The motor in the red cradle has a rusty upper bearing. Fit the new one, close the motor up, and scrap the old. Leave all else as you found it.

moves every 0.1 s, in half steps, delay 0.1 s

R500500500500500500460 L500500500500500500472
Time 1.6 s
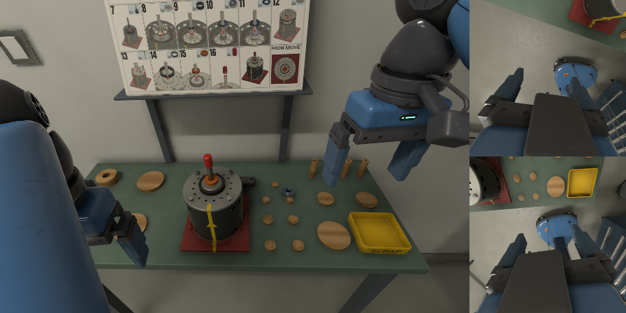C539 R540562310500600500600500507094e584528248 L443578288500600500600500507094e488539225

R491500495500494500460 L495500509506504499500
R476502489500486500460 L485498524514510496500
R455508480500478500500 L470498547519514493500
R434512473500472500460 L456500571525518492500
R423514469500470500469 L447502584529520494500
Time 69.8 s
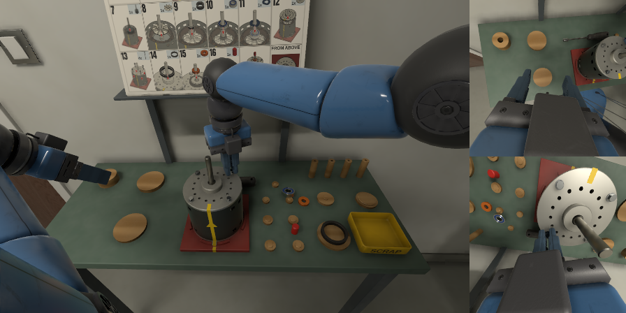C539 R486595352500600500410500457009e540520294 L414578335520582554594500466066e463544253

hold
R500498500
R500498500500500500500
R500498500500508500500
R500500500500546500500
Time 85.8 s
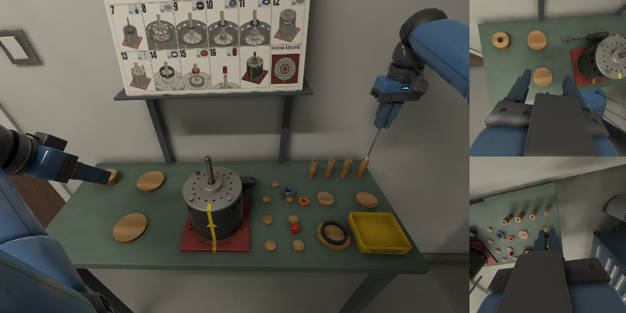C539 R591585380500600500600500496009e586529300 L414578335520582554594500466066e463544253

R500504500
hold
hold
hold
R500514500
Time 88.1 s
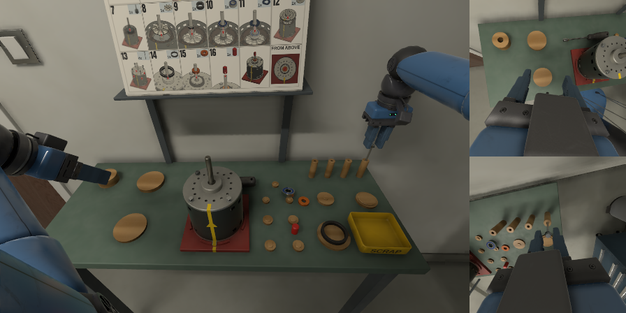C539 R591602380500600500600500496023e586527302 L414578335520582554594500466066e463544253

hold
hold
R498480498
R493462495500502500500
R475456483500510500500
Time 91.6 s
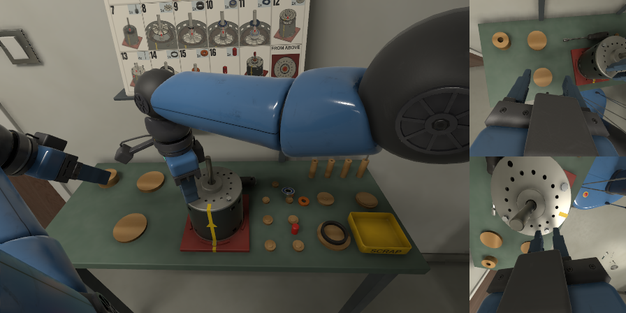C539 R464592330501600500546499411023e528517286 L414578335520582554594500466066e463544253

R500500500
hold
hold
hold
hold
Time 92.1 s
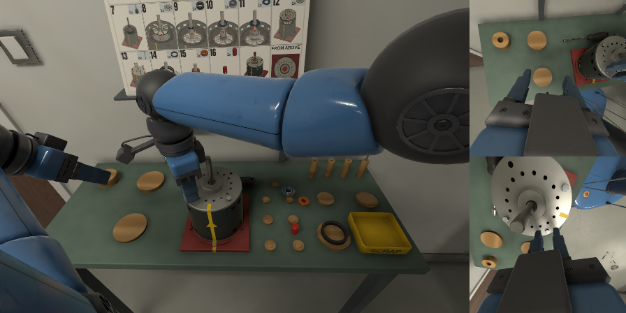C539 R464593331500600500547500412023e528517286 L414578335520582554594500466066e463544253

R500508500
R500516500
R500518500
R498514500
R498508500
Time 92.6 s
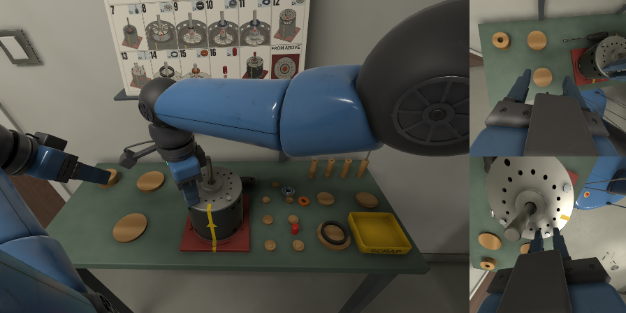C539 R464596331500600500547500412023e527515287 L414578335520582554594500466066e463544253

R500502500
hold
R502498500500500500477
hold
hold
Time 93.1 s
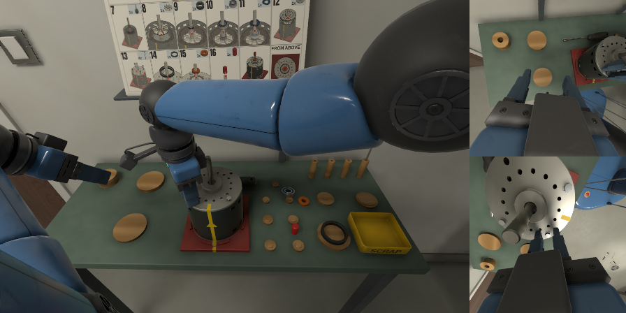C539 R464596331500600500547500412023e527515287 L414578335520582554594500466066e463544253

hold
hold
hold
hold
hold
R500500498500454500500
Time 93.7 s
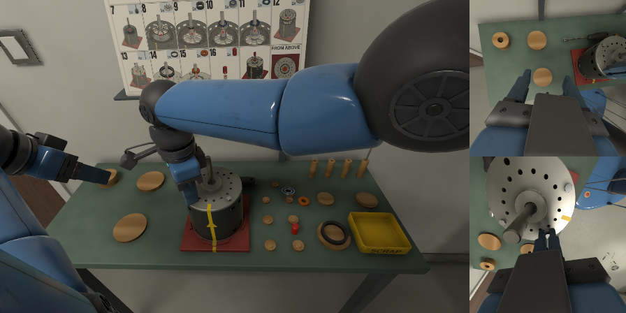C539 R464596331500600500547500412009e527515287 L414578335520582554594500466066e463544253

R500500498500408500500
R500500498500392500500
R500500498500392500500
R500500498500392500500
R500500498500392500500
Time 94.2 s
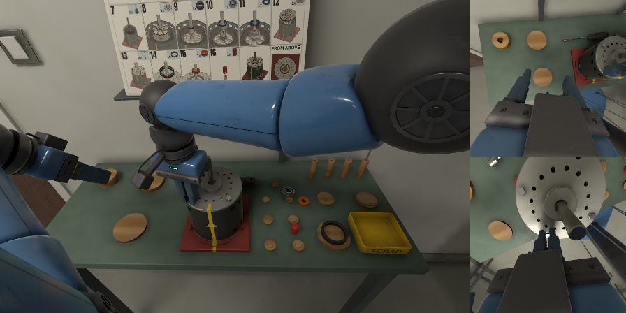C539 R464596331500600500598500478009e527515287 L414578335520582554594500466066e463544253

R500500498500392500500
R500500498500392500500
R500500498500394500500
R500500498500394500500
R500500498500392498500
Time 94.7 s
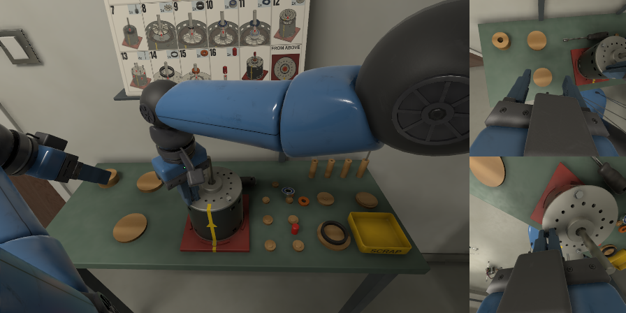C539 R464596331500600500575500566009e527515287 L414578335520582554594500466066e463544253

R500500498500392498500
R500500498500392500500
R500500498500392500500
R500500498500392500500
R500500500500392500500
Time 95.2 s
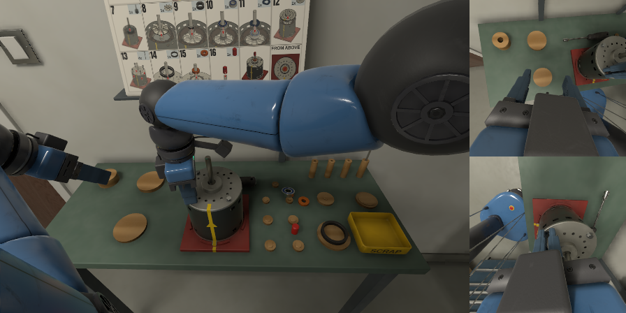C539 R464596331500600500472500596009e527515287 L414578335520582554594500466066e463544253

R500500500500394500500
R500500500500392500500
R500500498500392500500
R500500498500394498500
R500500500500392498500
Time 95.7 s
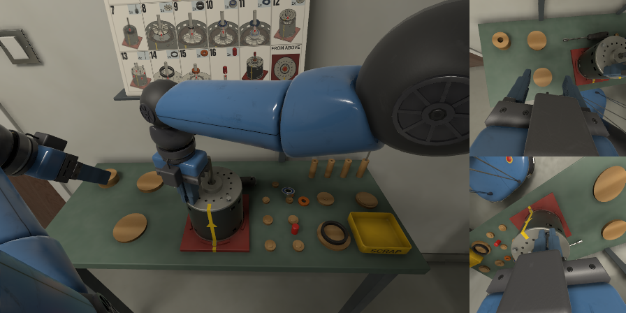C539 R464596331500600500403500525009e527515287 L414578335520582554594500466066e463544253

R500500500500392500500
R500500500500392500500
R500500500500400500515
R500500500500438500509
R500500500500478500500
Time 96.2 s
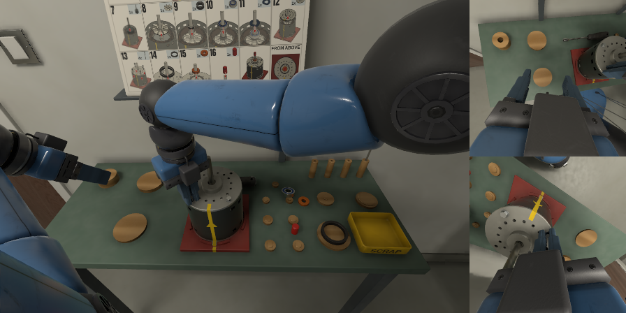C539 R464596331500600500424500435009e527515287 L414578335520582554594500466066e463544253

hold
hold
hold
R500498500500510500500
R500498500500550500500
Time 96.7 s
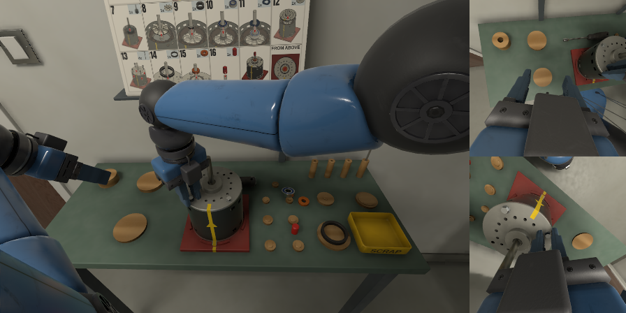C539 R464596331500600500427500432018e527515287 L414578335520582554594500466066e463544253

R500500498500590500500
R500500498500608500500
R500500500500614500500
R500500500500614500500
R502500500500612500500
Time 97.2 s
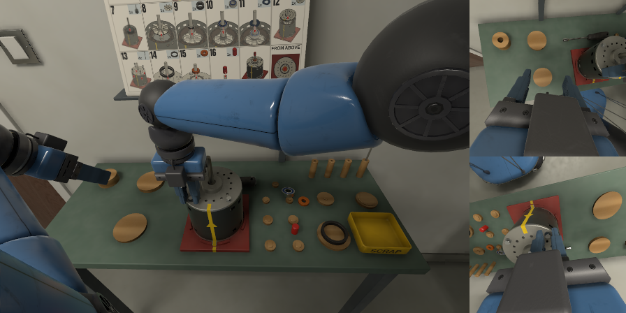C539 R464596331500600500401500516018e527515287 L414578335520582554594500466066e463544253

R502498500500614500500
R500498500500614500500
R500500500500612500500
R500500500500612500500
R500500500500614500500
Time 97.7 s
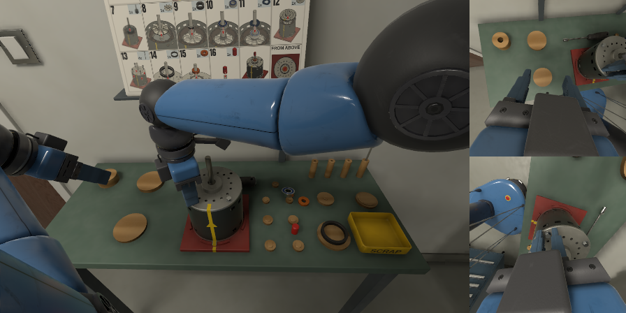C539 R464596331500600500468500595018e527515287 L414578335520582554594500466066e463544253

R500500500500614500500
R500498498500612500500
R502498498500612500500
R502500500500612500500
R500500500500614500500
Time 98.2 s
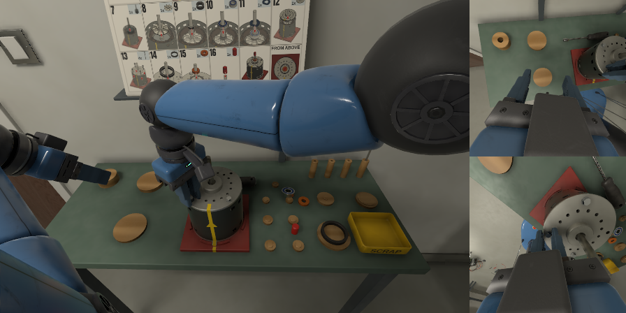C539 R464596331500600500569500572018e527515287 L414578335520582554594500466066e463544253

R500500500500614500500
R500498500500612500500
R500498500500612500500
R500500500500614500500
R500500500500614500500
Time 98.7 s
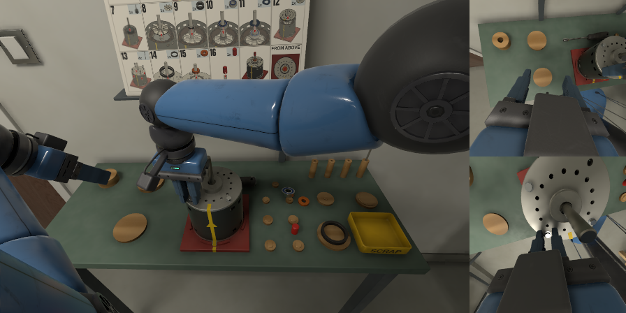C539 R464596331500600500598500483018e527515287 L414578335520582554594500466066e463544253

R500500500500614500500
R500500500500612500500
R500498500502606500482
R500498500502566500500
hold
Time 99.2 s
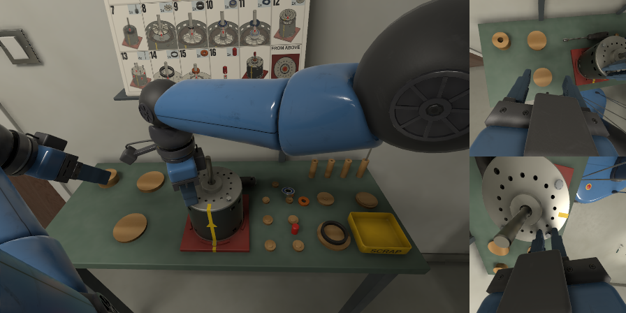C539 R464596331500600500526500404018e527515287 L414578335520582554594500466066e463544253

hold
hold
hold
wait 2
R500500500500452500500
R500500500500404500500
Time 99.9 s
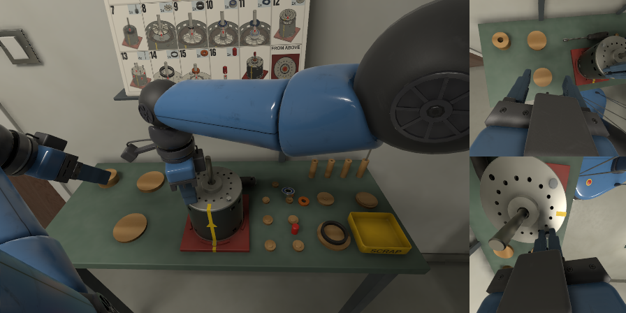C539 R464596331500600500528500404009e527515287 L414578335520582554594500466066e463544253

R500500500500388500500
R500500500500388500500
R500500500500386500500
R500500500500386500500
R500500500500386498500
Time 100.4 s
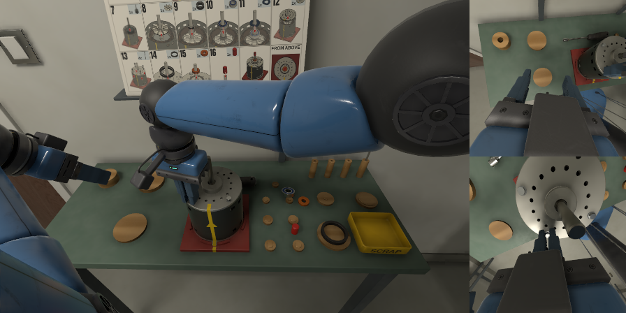C539 R464596331500600500598500479009e527515287 L414578335520582554594500466066e463544253

R500500500500388498500
R500500500500388500500
R500500500500386500500
R500500500500386500500
R500500500500386500500
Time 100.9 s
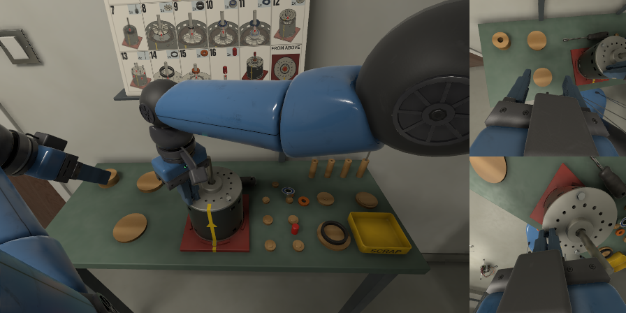C539 R464596331500600500564500577009e527515287 L414578335520582554594500466066e463544253

R500500500500386500500
R500500500500388500500
R500500498500388498500
R500500498500386498500
R500500498500386500500
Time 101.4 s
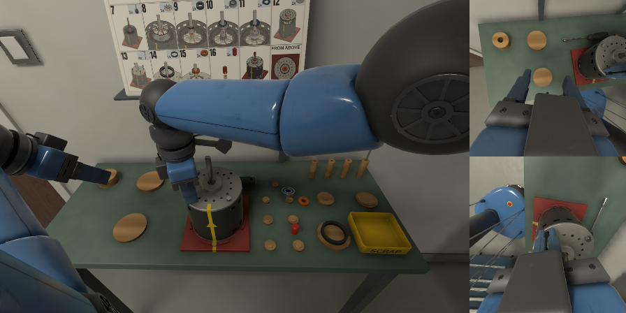C539 R464596331500600500461500592009e527515287 L414578335520582554594500466066e463544253

R500500498500388500500
R500500498500388500500
R500500498500386500500
R500500498500386500500
R500500498500386500500
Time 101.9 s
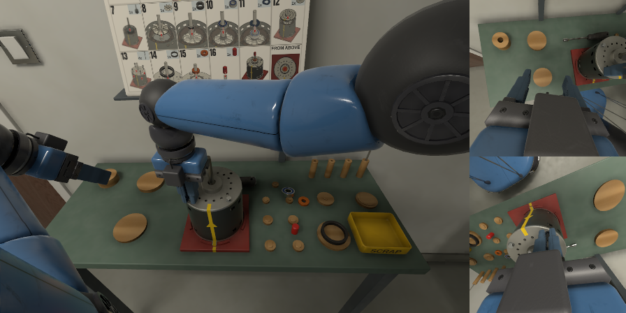C539 R464596331500600500400500508009e527515287 L414578335520582554594500466066e463544253

R500500498500386500500
R500500498500396500514
R500500498500436500509
R500500498500478500500
hold
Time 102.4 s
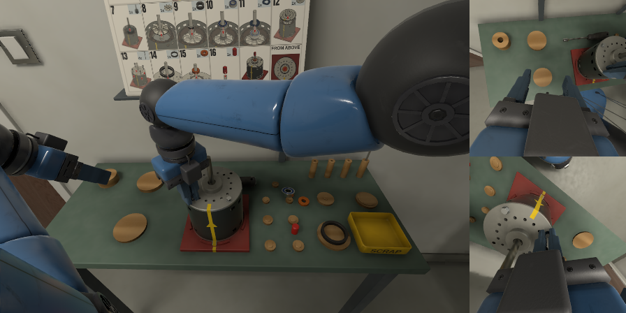C539 R464596331500600500426500433009e527516287 L414578335520582554594500466066e463544253

hold
hold
R502500500500508500500
R502500502500548500500
R500498502500592500500
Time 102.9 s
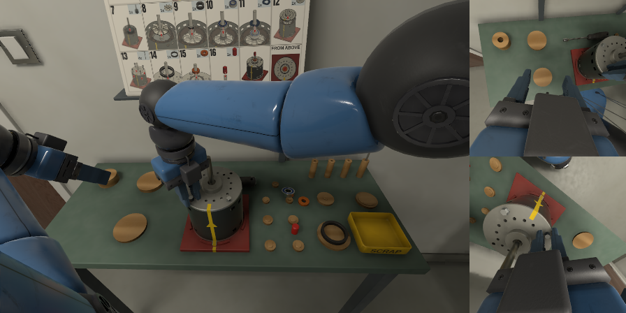C539 R464596330500600500422500437018e527516286 L414578335520582554594500466066e463544253

R500498500500610500500
R500500498500612500500
R500500500500614500500
R500498500500614500500
R500498500500614500500
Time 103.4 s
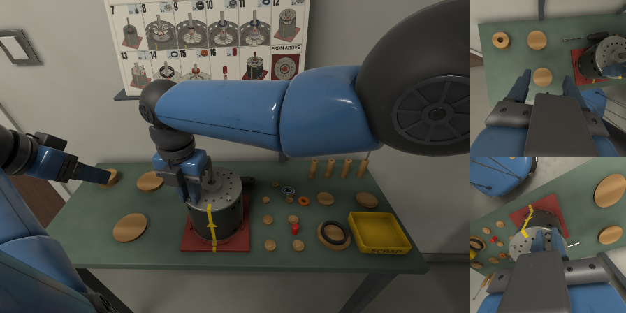C539 R464596331500600500407500537018e527515287 L414578335520582554594500466066e463544253

R500500500500612500500
R500500500500612500500
R500498500500614500500
R500498500500614500500
R500500500500612500500
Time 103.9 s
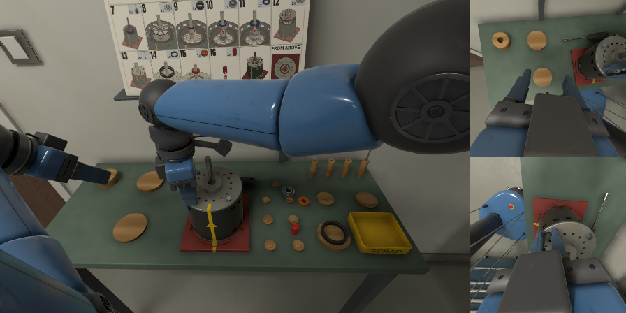C539 R464596331500600500490500599018e527515287 L414578335520582554594500466066e463544253

R500500500500612500500
R500498500500614500500
R502500500500614500500
R502500500500614502500
R500500500500614502500
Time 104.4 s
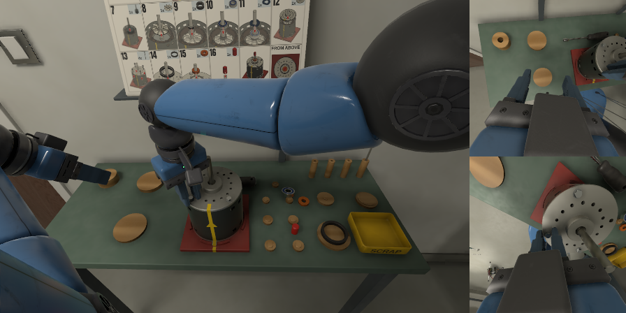C539 R464596331500600500583500555018e527515287 L414578335520582554594500466066e463544253

R500498498500614500500
R500500498500612500500
R500500500500612500500
R500500500500614500500
R500498500500614500500
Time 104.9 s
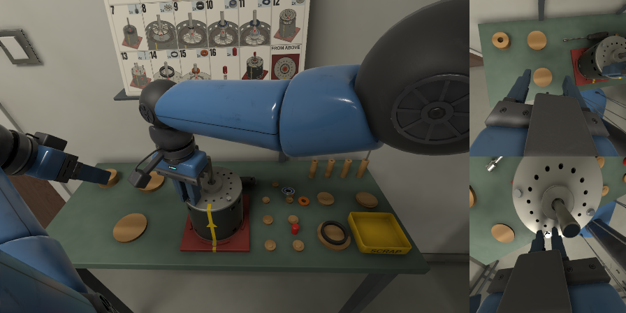C539 R464596331500600500588500452018e527515287 L414578335520582554594500466066e463544253

R500498500500614500500
R500498500500606500482
R500500500500564500500
R500500500500520500500
hold
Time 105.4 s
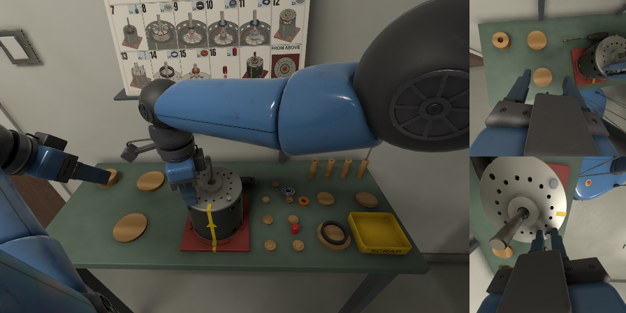C539 R464596331500600500523500403018e527515287 L414578335520582554594500466066e463544253

hold
hold
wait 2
R502500500500452500500
R502500500500404500500
R500500500500390500500
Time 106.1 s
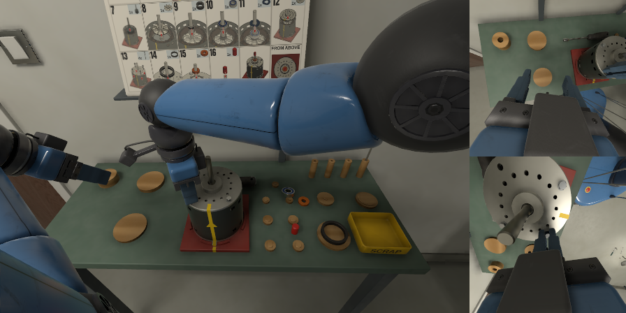C539 R464596331500600500547500412009e527515287 L414578335520582554594500466066e463544253

R500500500500388500500
R500500500500386500500
R500500500500386500500
R500500500500388500500
R500500500500386500500
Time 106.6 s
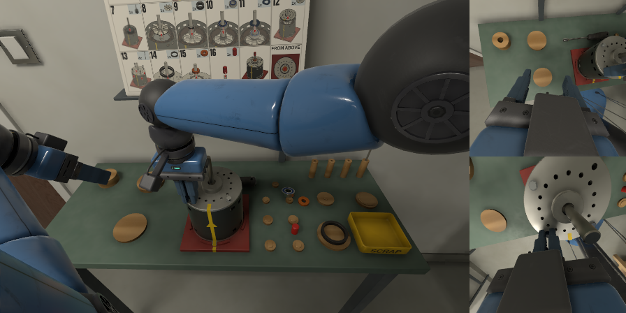C539 R464596331500600500600500500009e527515287 L414578335520582554594500466066e463544253

R500500500500386500500
R500500500500388500500
R500500500500388500500
R500500500500386500500
R500500500500386500500
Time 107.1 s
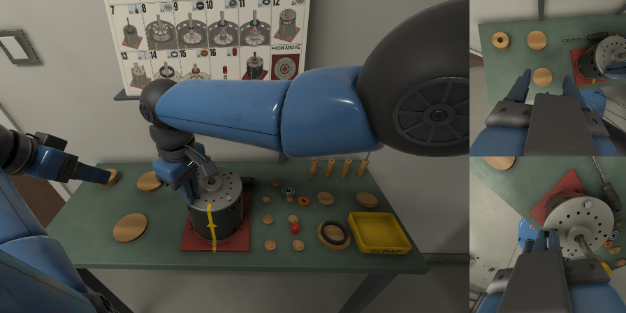C539 R464596331500600500546500589009e527516287 L414578335520582554594500466066e463544253

R500500500500386500500
R500500500500386500500
R500500498500386498500
R500500498500388498500
R500500498500388500500
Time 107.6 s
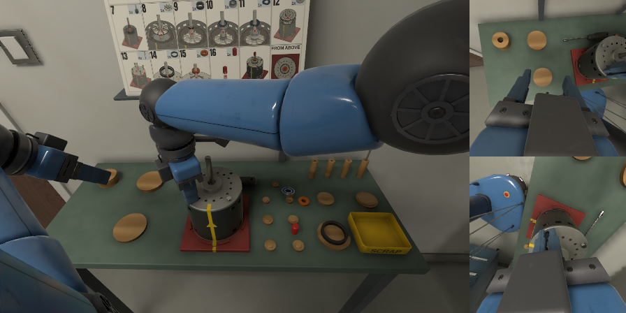C539 R464596331500600500442500581009e527515287 L414578335520582554594500466066e463544253

R500500498500386500500
R500500498500386500500
R500500498500388500500
R500500498500386500500
R500500498500386500500
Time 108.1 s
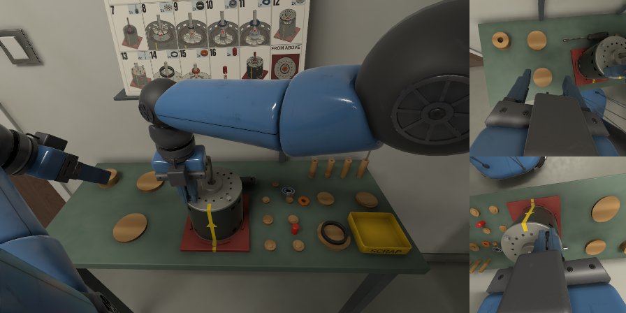C539 R464596331500600500401500487009e527515287 L414578335520582554594500466066e463544253

R500500498500394500514
R500500498500436500509
R500500498500478500500
hold
hold
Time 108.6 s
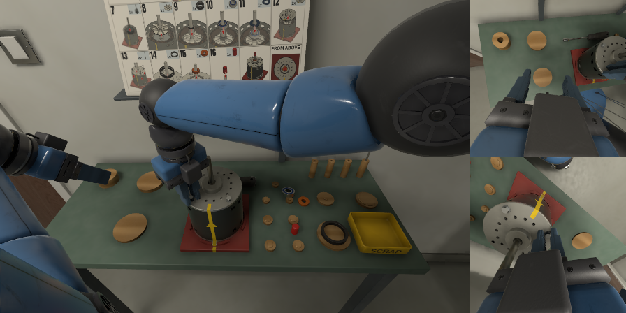C539 R464596331500600500427500431014e527516286 L414578335520582554594500466066e463544253

hold
R502498502500508500500
R502498502500548500500
R500500500500592500500
R500500500500610500500
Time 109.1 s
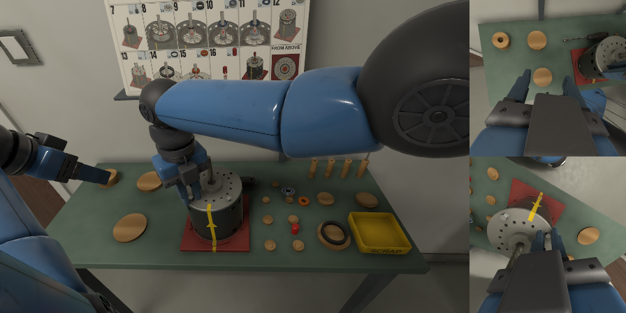C539 R464596331500600500412500452018e528516286 L414578335520582554594500466066e463544253

R500500500500612500500
R500498500500614500500
R500498500500614500500
R500500500500614500500
R500500500500612500500
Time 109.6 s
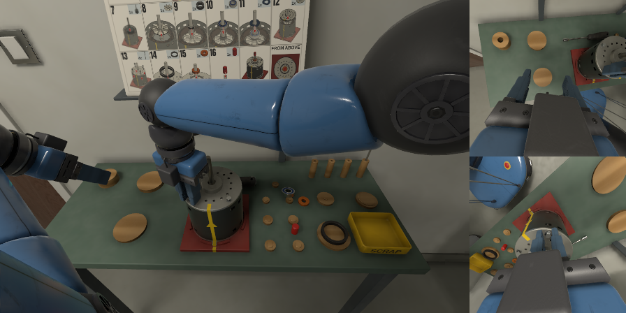C539 R464596331500600500417500556018e527515287 L414578335520582554594500466066e463544253

R500498498500612500500
R500498498500614500500
R500500500500614500500
R500500500500612500500
R500500500500612500500
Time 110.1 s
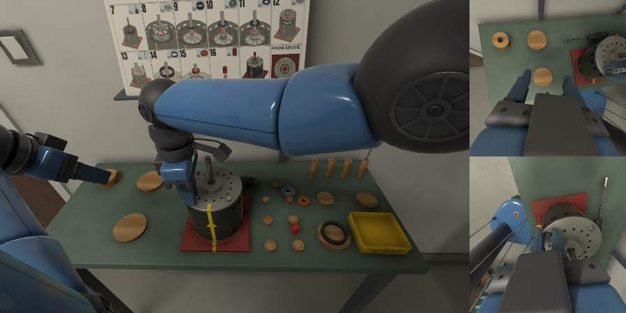C539 R464596331500600500511500599018e527515287 L414578335520582554594500466066e463544253

R502500500500614500500
R500498500500614500500
R500498500500614500500
R500498500502612500500
R502500500500612500500
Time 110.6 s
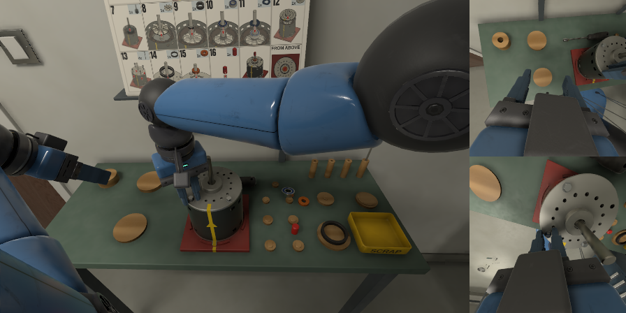C539 R464596331500600500593500536018e527515287 L414578335520582554594500466066e463544253

R500500498500614502500
R500500500500614500500
R500500500500612500500
R500500500500612500500
R500500500500614500500
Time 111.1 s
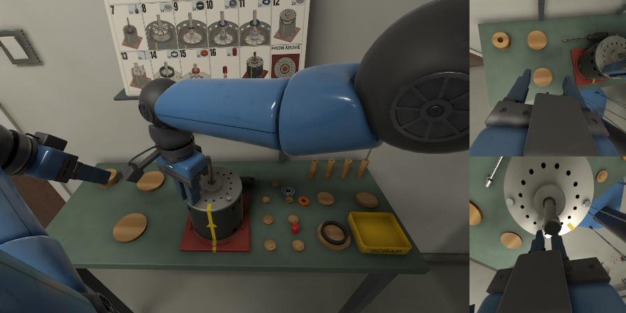C539 R464596331500600500575500434018e527515287 L414578335520582554594500466066e463544253

R500498500500606500482
R500498500500564500500
R502500500502522500500
hold
hold
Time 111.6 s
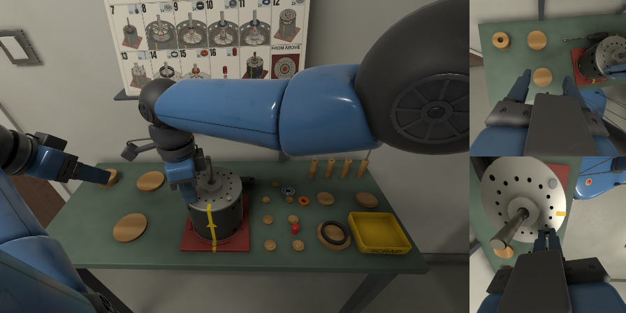C539 R464596331500600500522500403009e527515287 L414578335520582554594500466066e463544253

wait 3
R500500500500452500500
R500500500500402500500
R500500500500388500500
R500500500500388500500
R500500500500386500500
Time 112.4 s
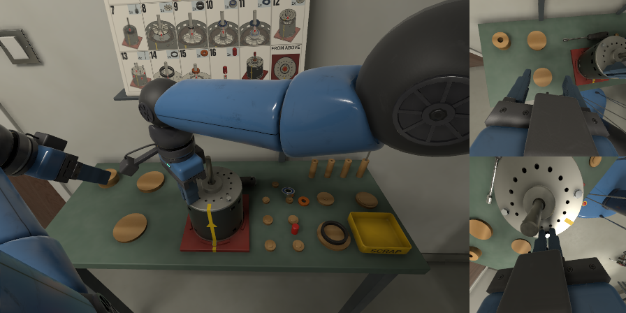C539 R464596331500600500573500431009e527515287 L414578335520582554594500466066e463544253

R500500500500386500500
R500500500500386498500
R500500500500388498500
R500500500500388500500
R500500500500386500500
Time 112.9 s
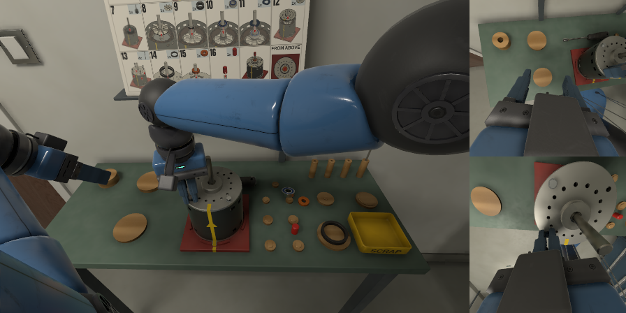C539 R464596331500600500595500533009e527515287 L414578335520582554594500466066e463544253

R500500500500386500500
R500500500500388500500
R500500500500388500500
R500500500500386500500
R500500500500386500500
